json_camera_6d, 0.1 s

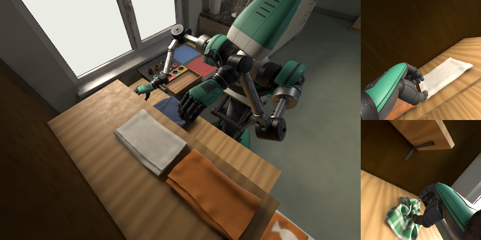R -269 -119 1059, -49 71 51, -74 -3 -67, 47, tips 15 16 124, 21 78 126, 4 78 125, -12 78 122, -28 80 109. L 22 -25 551, -37 68 64, 71 -24 66, 28, tips 15 -25 124, 21 -68 125, 4 -68 126, -13 -69 121, -27 -71 109. Base. Camera 949, -6 -58 -81
{"right": {"position": [-0.269, -0.119, 1.059], "rotation": [0.455, 0.706, -0.543, -0.743, -0.035, -0.668], "gripper": 0.047, "thumb": [0.015, 0.016, 0.124], "index": [0.021, 0.078, 0.126], "middle": [0.004, 0.078, 0.125], "ring": [-0.012, 0.078, 0.122], "little": [-0.028, 0.080, 0.109]}, "left": {"position": [0.022, -0.025, 0.551], "rotation": [-0.599, -0.698, 0.391, 0.710, -0.238, 0.663], "gripper": 0.028, "thumb": [0.015, -0.025, 0.124], "index": [0.021, -0.068, 0.125], "middle": [0.004, -0.068, 0.126], "ring": [-0.013, -0.069, 0.121], "little": [-0.027, -0.071, 0.109]}, "base": [0.000, 0.000, 0.000]}

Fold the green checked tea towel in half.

{"right": {"position": [-0.266, -0.107, 1.071], "rotation": [0.454, 0.707, -0.543, -0.743, -0.037, -0.669], "gripper": 0.047, "thumb": [0.015, 0.016, 0.124], "index": [0.021, 0.077, 0.126], "middle": [0.004, 0.078, 0.125], "ring": [-0.012, 0.078, 0.122], "little": [-0.027, 0.080, 0.109]}, "left": {"position": [0.022, -0.025, 0.551], "rotation": [-0.599, -0.698, 0.391, 0.710, -0.238, 0.663], "gripper": 0.028, "thumb": [0.015, -0.024, 0.124], "index": [0.021, -0.068, 0.125], "middle": [0.004, -0.068, 0.126], "ring": [-0.013, -0.069, 0.121], "little": [-0.027, -0.071, 0.109]}, "base": [0.000, 0.000, 0.000]}
